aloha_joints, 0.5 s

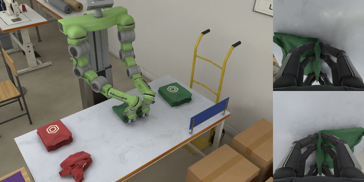R joints -20 -1 55 38 129 147 -36, 421 -40 19, -37 0 -93, -93 3 37, 2, tips 19 -6 147, 18 12 147, -18 11 147, -18 -7 146. L joints -15 -2 53 42 122 152 -49, 426 80 19, -38 0 -93, 92 -3 -38, 4, tips 18 7 146, 18 -13 146, -18 -12 148, -18 8 147. Torso joints 731. Base. Camera 1675 -876 1322, -66 49 -57, 59 80 -1
[-0.263, -0.030, 0.920, 0.733, 2.137, 2.658, -0.858, 0.04, 0.018, 0.007, 0.146, 0.018, -0.013, 0.146, -0.018, -0.012, 0.148, -0.018, 0.008, 0.147, -0.347, -0.012, 0.956, 0.656, 2.249, 2.559, -0.628, 0.02, 0.019, -0.006, 0.147, 0.018, 0.012, 0.147, -0.018, 0.011, 0.147, -0.018, -0.007, 0.146, 0.731, 0.000, 0.000, 0.000]

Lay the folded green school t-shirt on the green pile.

[-0.263, -0.075, 0.973, 0.754, 2.133, 2.655, -0.854, 0.00, 0.018, -0.021, 0.127, 0.018, 0.029, 0.117, -0.018, 0.034, 0.114, -0.018, -0.035, 0.113, -0.352, -0.053, 0.984, 0.706, 2.226, 2.577, -0.636, 0.00, 0.019, 0.026, 0.125, 0.018, -0.034, 0.113, -0.018, -0.034, 0.113, -0.018, 0.033, 0.114, 0.734, 0.000, 0.000, 0.000]
